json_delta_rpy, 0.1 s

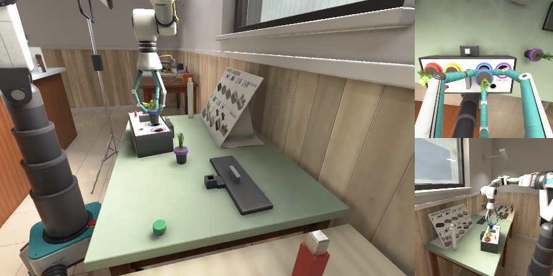R 385 -204 139, -1 -1 -100, -67 -74 2, 41, tips 0 -26 199, 23 14 199, -24 14 199. Base. Camera 108 -931 362, 54 74 -41, 81 -59 1

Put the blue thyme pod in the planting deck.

{"arm": {"position": {"x": 0.2, "y": 0.1, "z": -6.0}, "grip": 0.15}}
